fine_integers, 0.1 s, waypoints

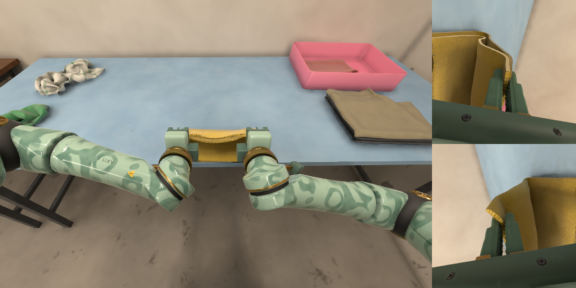R 520 -95 120, 93 -1 -36, -36 -1 -93, 6. L 525 89 114, 93 2 -36, 36 -1 93, 6. Base. Head 0 50. Camera 178 0 486, 64 0 -77, 0 -100 0
52022,-9517,11983,-14811,14709,-10276,624,52533,8858,11403,14706,14867,10371,644,0,0,0,-17,8719

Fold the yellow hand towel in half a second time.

52755,-9515,14931,-14288,14260,-10712,653,53164,8856,14186,14615,14779,10454,627,-41,44,-3,-16,8669
